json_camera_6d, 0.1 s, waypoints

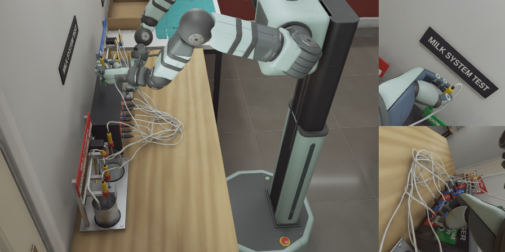R -214 -146 1536, -34 70 63, 6 68 -73, 0, tips 13 33 105, 14 45 106, 6 37 58, -9 32 49. L -287 -209 1300, -59 -55 59, 80 -47 37, 11, tips 12 -26 105, 21 -48 106, 6 -50 106, -9 -36 47. Base. Camera 1039, 1 -73 -68
{"right": {"position": [-0.214, -0.146, 1.536], "rotation": [0.939, 0.206, 0.274, 0.063, 0.683, -0.728], "gripper": 0.000, "thumb": [0.013, 0.033, 0.105], "index": [0.014, 0.045, 0.106], "middle": [0.006, 0.037, 0.058], "ring": [-0.009, 0.032, 0.049]}, "left": {"position": [-0.287, -0.209, 1.300], "rotation": [-0.074, -0.692, -0.718, 0.802, -0.469, 0.369], "gripper": 0.011, "thumb": [0.012, -0.026, 0.105], "index": [0.021, -0.048, 0.106], "middle": [0.006, -0.050, 0.106], "ring": [-0.009, -0.036, 0.047]}, "base": [0.000, 0.000, 0.000]}

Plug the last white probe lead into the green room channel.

{"right": {"position": [-0.230, -0.147, 1.535], "rotation": [0.935, 0.220, 0.279, 0.056, 0.685, -0.726], "gripper": 0.000, "thumb": [0.014, 0.054, 0.096], "index": [0.018, 0.025, 0.096], "middle": [0.006, 0.037, 0.059], "ring": [-0.009, 0.032, 0.049]}, "left": {"position": [-0.288, -0.210, 1.299], "rotation": [-0.076, -0.691, -0.719, 0.802, -0.470, 0.368], "gripper": 0.014, "thumb": [0.013, -0.023, 0.105], "index": [0.021, -0.052, 0.106], "middle": [0.006, -0.053, 0.105], "ring": [-0.009, -0.036, 0.047]}, "base": [0.001, 0.000, 0.000]}
